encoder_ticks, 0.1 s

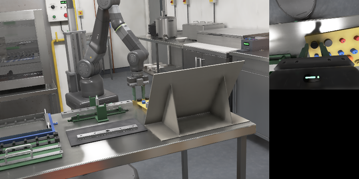R joints -29 33 108 0 39 40, 426 127 35, 0 0 -100, 19 98 0, 40. Torso joints 470. Base. Camera 1858 -686 524, -85 47 -26, 50 86 -8
1721,2421,3274,2049,2496,2499,40,470,0,0,2048

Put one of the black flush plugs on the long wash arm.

1720,2429,3276,2049,2485,2499,40,470,0,0,2048
